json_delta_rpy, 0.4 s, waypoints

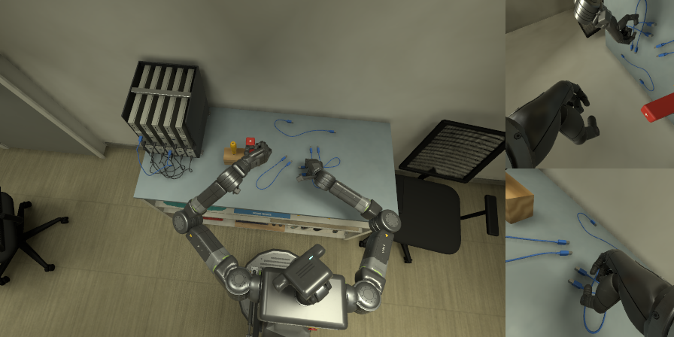R 601 -47 64, 3 7 -100, 99 15 4, 12, tips 17 28 106, 18 66 107, 6 44 75, -10 40 66, -21 39 60. L 581 209 360, 92 11 -37, -12 99 0, 11, tips 18 -28 106, 18 -66 108, 6 -43 74, -10 -40 66, -21 -39 60. Base. Camera 99 184 1354, 35 3 -93, 10 -99 1

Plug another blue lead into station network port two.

{"right": {"position": {"x": 6.8, "y": -16.8, "z": -9.3}, "rotation": {"roll": -4.1, "pitch": 1.6, "yaw": -0.1}, "thumb": {"thumb_x": 0.0, "thumb_y": -0.1, "thumb_z": 0.0}, "index": {"index_x": -0.1, "index_y": 0.4, "index_z": 0.4}, "middle": {"middle_x": -0.3, "middle_y": 0.0, "middle_z": 0.3}, "ring": {"ring_x": -0.1, "ring_y": -0.1, "ring_z": 0.0}, "little": {"little_x": -0.1, "little_y": 0.5, "little_z": -0.4}}, "left": {"position": {"x": 0.0, "y": 0.2, "z": -0.1}, "rotation": {"roll": 0.0, "pitch": -0.1, "yaw": 0.0}, "thumb": {"thumb_x": -0.1, "thumb_y": 0.0, "thumb_z": 0.0}, "index": {"index_x": -0.1, "index_y": 0.2, "index_z": 0.0}, "middle": {"middle_x": 0.5, "middle_y": -0.1, "middle_z": 0.2}, "ring": {"ring_x": 0.0, "ring_y": -0.1, "ring_z": 0.0}, "little": {"little_x": 0.3, "little_y": 0.1, "little_z": 0.0}}}
